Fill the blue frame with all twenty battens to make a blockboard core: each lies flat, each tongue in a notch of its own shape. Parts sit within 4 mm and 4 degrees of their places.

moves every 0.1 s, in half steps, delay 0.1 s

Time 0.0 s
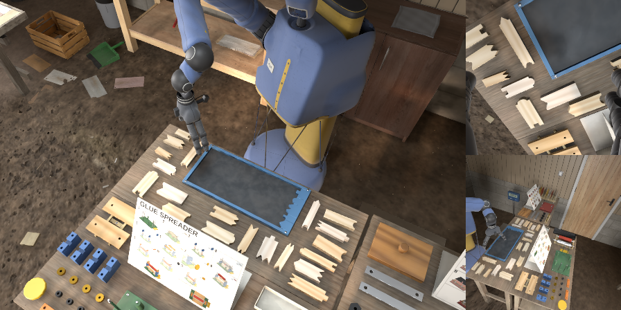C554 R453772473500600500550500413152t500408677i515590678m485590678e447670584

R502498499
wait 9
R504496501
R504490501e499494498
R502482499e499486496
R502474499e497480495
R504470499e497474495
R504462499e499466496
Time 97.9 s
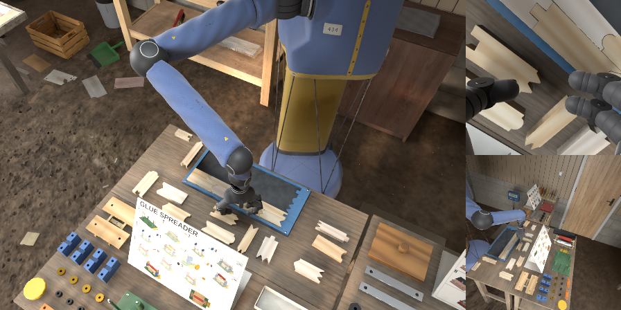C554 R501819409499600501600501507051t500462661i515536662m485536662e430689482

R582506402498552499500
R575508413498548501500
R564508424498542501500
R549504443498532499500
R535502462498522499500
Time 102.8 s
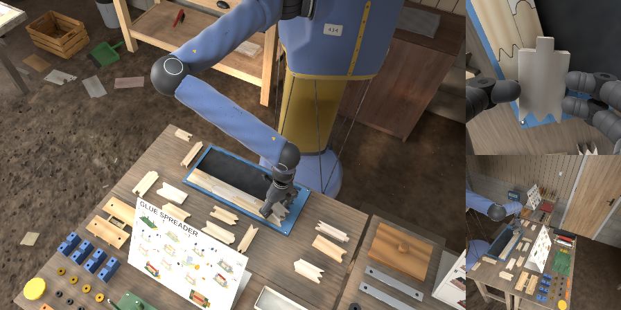C554 R535821419499600499572501569044t500465659i515531660m485531660e448688462

R510504538502470501500
R507500519502484501500
R506498508
hold
R501498502500500500500
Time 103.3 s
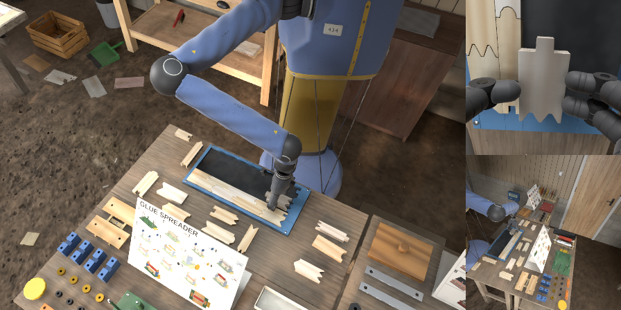C554 R538822428500600500550500586044t500465659i515531660m485531660e448689462

hold
hold
R501500502
R503504503
R503512503
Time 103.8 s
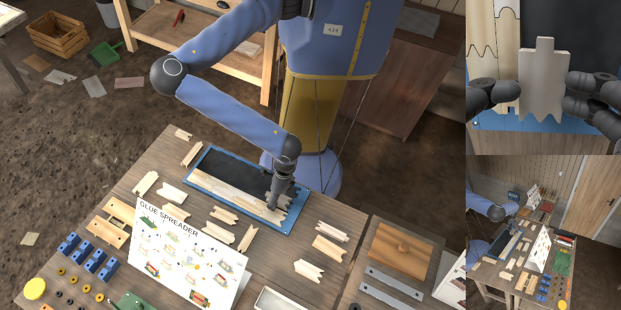C554 R538822428500600500550500586044t500465659i515531660m485531660e448689463

R502518501e501506498
R502516501e502510499
R504512499e502514499
R507508498e503506497
R510502494e508504494
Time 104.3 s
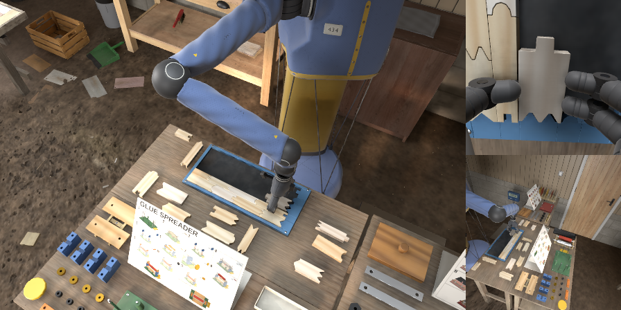C554 R538827428500600500550500586044t500465659i515531660m485531660e449692461

R510498494
R509498498
hold
hold
hold
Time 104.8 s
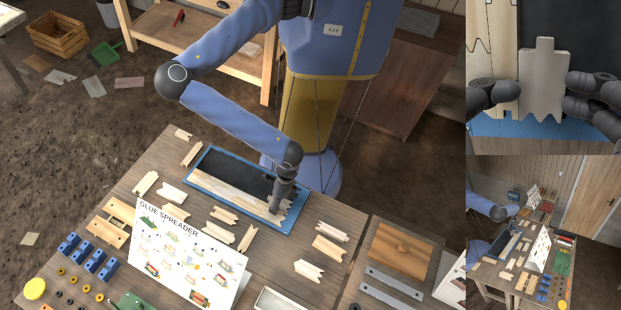C554 R540828427500600500550500586044t500465659i515531660m485531660e451692460

Rt500503499i500497499m500497499
Rt500501500i500499500m500499500
Rt500499502i500502500m500502500
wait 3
R502494501t500498501i500501500m500501500
R502484501
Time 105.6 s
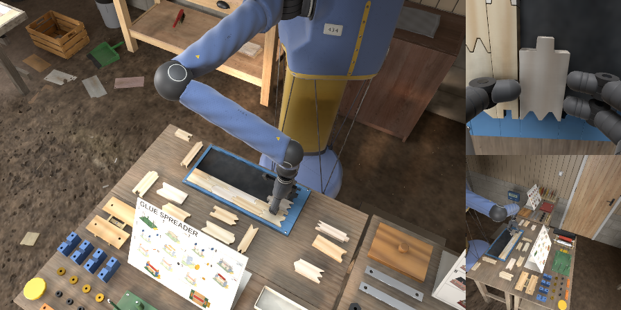C554 R540828427500600500550500586046t500464661i515533660m485533660e451692460

R497474503t500499500i500502502m500502502
R491464504500502500500t500500499i500502502m500502502
R471462507500510500500
R445470512500520500500
R417482517500528500500
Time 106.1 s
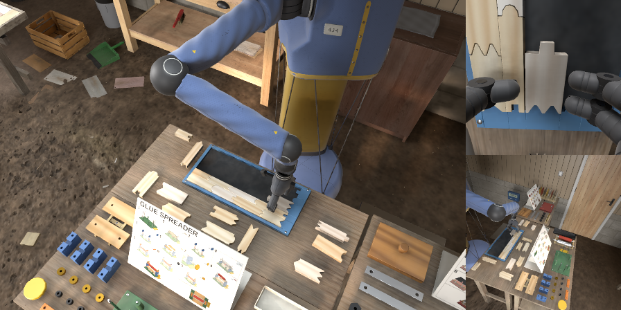C554 R535820428500600500555500583050t500463661i515536662m485536662e443688467

R393490521500536500500e426494583
R380496523499540502500e423492593
R377496525499540502500e425502600
R377498525500540500500e430506605
R377498525500542500500e436506607
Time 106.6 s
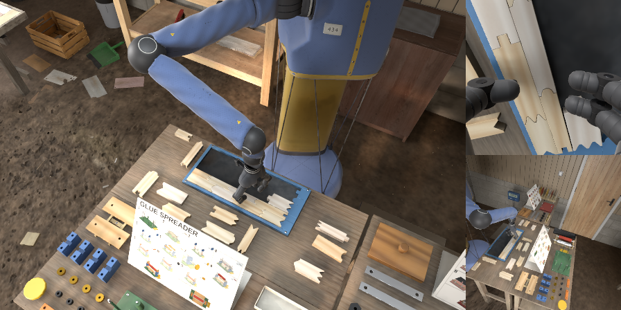C554 R507819433500600499578501562050t500463661i515536662m485536662e426687487

R377496525499542502500e446506601
R377496525499542502500e451504603
R377498525499542502500e459506597
R378496523499540502500e467506593
R378496523500540500500e470508589
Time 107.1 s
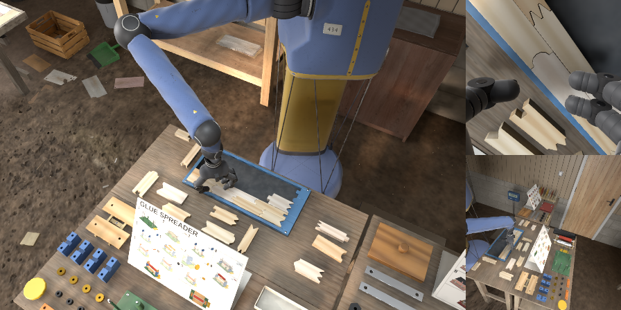C554 R468819440500600499598500522050t500463661i515536662m485536662e409688522

R379498525502540501500e476508581
R377498525501542502500e483506572
R378500523499542502500e486506569
R380502523499540502500e489506557
R380506523499540502500
